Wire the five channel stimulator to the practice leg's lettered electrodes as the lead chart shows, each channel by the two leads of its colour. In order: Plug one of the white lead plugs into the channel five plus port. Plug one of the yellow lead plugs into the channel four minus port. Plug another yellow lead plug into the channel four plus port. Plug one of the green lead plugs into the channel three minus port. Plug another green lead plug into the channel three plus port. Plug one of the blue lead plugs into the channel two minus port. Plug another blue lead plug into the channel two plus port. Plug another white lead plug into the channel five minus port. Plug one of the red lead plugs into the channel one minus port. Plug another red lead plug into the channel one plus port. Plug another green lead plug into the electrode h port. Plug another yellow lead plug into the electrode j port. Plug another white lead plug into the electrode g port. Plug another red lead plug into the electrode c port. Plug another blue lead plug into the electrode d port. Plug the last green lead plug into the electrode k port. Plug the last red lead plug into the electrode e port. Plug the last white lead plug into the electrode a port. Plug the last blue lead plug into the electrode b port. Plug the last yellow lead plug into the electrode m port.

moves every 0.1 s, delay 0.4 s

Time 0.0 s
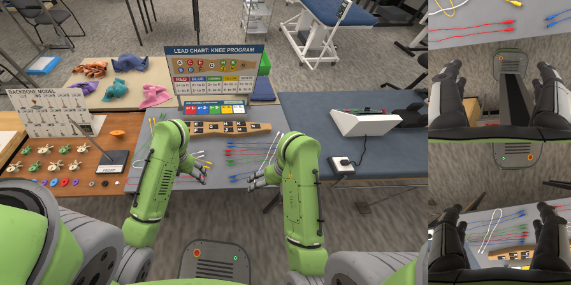C555 R552652305500600500401500511126t518426647i518574647m482574647r482426647e551616233 L473652317500600500599500489126t518574647i518426647m482426647r482574647e453615247

R500500499 L500500499
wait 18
B504499502
B515496509
B529493517
B541490523
B548488527
R502502506 B550487529
B546489527
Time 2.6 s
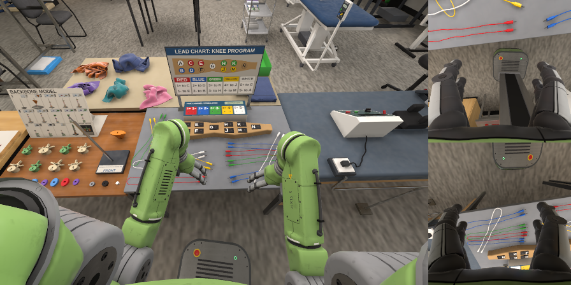C555 R552652306500600500401500511126t518426647i518574647m482574647r482426647e552616235 L474652318500600501599500489126t518574647i518426647m482426647r482574647e454615249

B538491522
B525494515
B511497507
hold
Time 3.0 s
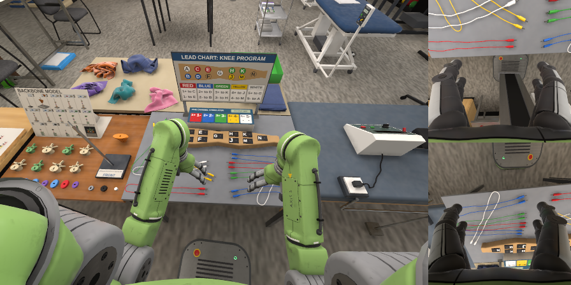C555 R552653306500600500401500511126t518426647i518574647m482574647r482426647e551616233 L473652317500600500599500489126t518574647i518426647m482426647r482574647e453615247

hold
hold
hold
hold
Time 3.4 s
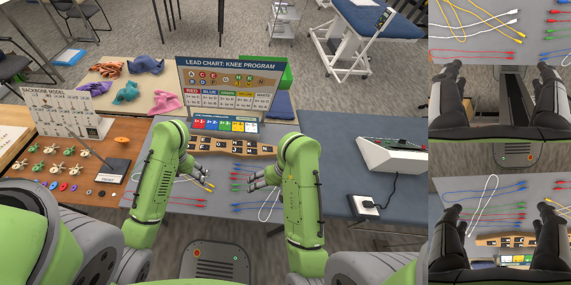C555 R552652304500600499401500511126t518426647i518574647m482574647r482426647e551616230 L473652315500600500599500489126t518574647i518426647m482426647r482574647e452614244

hold
L500499500
hold
hold
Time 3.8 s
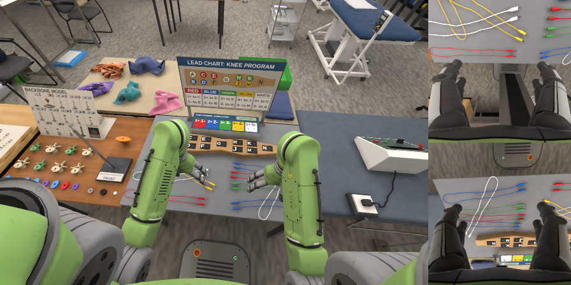C555 R552652306500600500401500511126t518426647i518574647m482574647r482426647e552616235 L474652317500600500599500489126t518574647i518426647m482426647r482574647e453615248

hold
R500502500 L500502500
R500509500e500509500 L500509500e500509500
R500517500e500517500 L500517500e500517500
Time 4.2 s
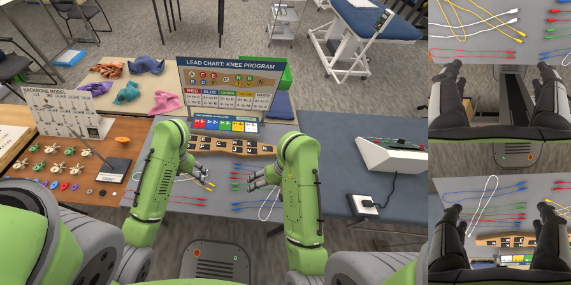C555 R552652305500600500401500511126t518426647i518574647m482574647r482426647e551616233 L473652317500600500599500489126t518574647i518426647m482426647r482574647e453615247

R500523499e500523500 L500523500e500523500
R500524499e500524500 L500524499e500524500
R500521499e500522500 L500521499e500522500
R500515500e500516501 L500515499e501517501
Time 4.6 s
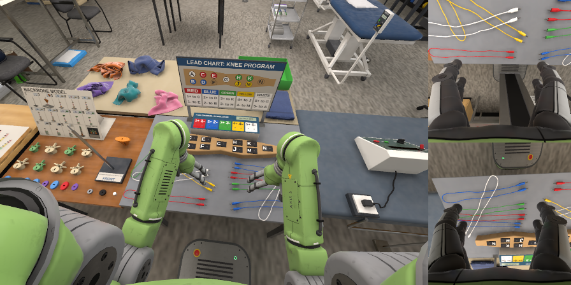C555 R552653306500600500401500511126t518426647i518574647m482574647r482426647e552617234 L473653317500600500599500489126t518574647i518426647m482426647r482574647e453615247

Re501508501 Le501508501
R500501499
hold
hold
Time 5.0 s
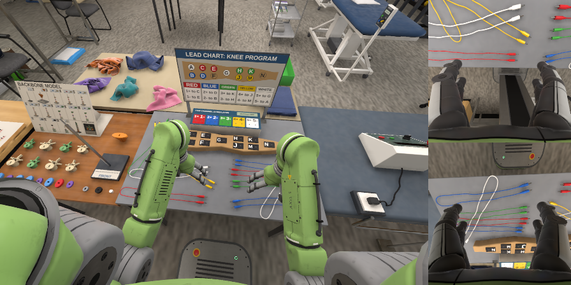C555 R552653305500600500401500511126t518426647i518574647m482574647r482426647e552617233 L474653317500600500599500489126t518574647i518426647m482426647r482574647e453615247

hold
R506505508500497500500t500503500i500497500m500497500r500503500 L496504508t500497500i500504500m500504500r500496500
R513511517500493499500t500509500i500491500m500491500r500509500 L490510517501499500500t500491500i500509500m500509500r500491500
R521513522501483497500t500512500i500488500m500488500r500511500 L480514525503498500500t500488500i500512500m500512500r500488500
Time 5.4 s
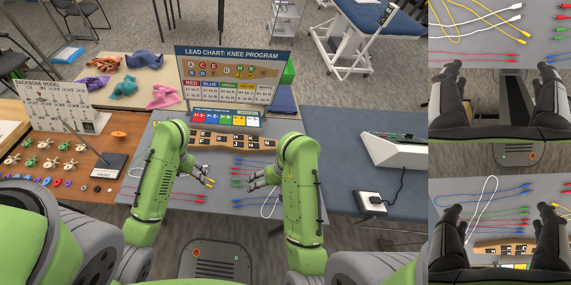C555 R552653305500600500401500511126t518426647i518574647m482574647r482426647e551617233 L474653317500600500599500489126t518574647i518426647m482426647r482574647e453615247

R527514522501474496500t500510500i500489500m500489500r500511500 L471515529505497500500t500490500i500511500m500511500r500489500
R530513520501468495500t500507500i500489500m500489500r500511500 L463516531506496500500t500493500i500511500m500511500r500489500
R531512518500464495500t500505500i500489500m500489500r500511500 L458517531508495500500t500494500i500511500m500511500r500489500e498513511
R530511517500463494500t500505500i500489500m500489500r500511500 L455517530509495500500t500495500i500511500m500511500r500489500e497510510
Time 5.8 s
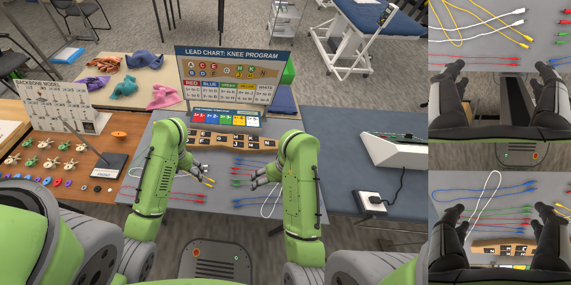C555 R556656310501600500400501504118t518433647i518567647m482567647r482433647e552618237 L471656322500600501599500490119t518567647i518433647m482433647r482567647e454617250

R530511516499463494500t500506499i500489499m500489499r500511499e502502506 L453517529509495500500t500494500i500511499m500511499r500489499e495512511
R529510515499463493500t500507500i500489495m500489495r500511496 L453516529509495501500t500493499i500511494m500511494r500489494
R529510514498463493500t500508500i500488490m500488490r500512490e505504512 L453515528509495501500t500492500i500512489m500512489r500488489e496507507
R529510514497463493500t500509499i500487485m500487485r500513485 L457515525508495501500t500491499i500513486m500513486r500487486
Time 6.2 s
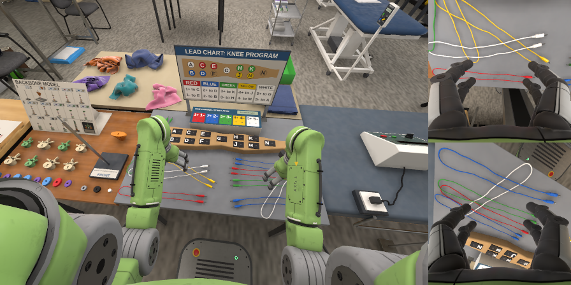C555 R569661319506600501410506457094t518443647i518553647m482553647r482447647e552620244 L455663335501600509600500496094t518557647i518447647m482447647r482553647e454622255

R530510513496463493500t500509495i500489489m500489489r500511488 L463513521506496501500t500491495i500511490m500511490r500489490
R530510513495463493500t500509491i500490493m500490493r500510493 L471511516505497501500t500491491i500510494m500510494r500490494
R529510513495464493500t500509488i500491498m500491498r500510498 L479510511t500491488i500509498m500509498r500491498
R528510512495467493500t500511489i500489500m500489500r500511500 L489506505502499500500t500489489i500511499m500511499r500489499
